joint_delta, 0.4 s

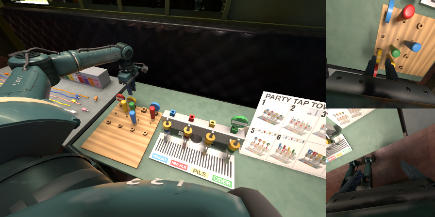R joints 9 112 12 121 -60 97 -147, 309 -368 384, 0 0 -100, 0 -100 0, 110. L joints 80 66 -88 74 88 -82 -70, 490 479 154, 0 0 -100, -98 -21 0, 26. Torso joints 433. Base. Head 32 45. Camera 98 43 584, 60 37 -71, 52 -85 0

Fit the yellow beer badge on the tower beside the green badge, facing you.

L467495499455503534465500 B500500500 E500500
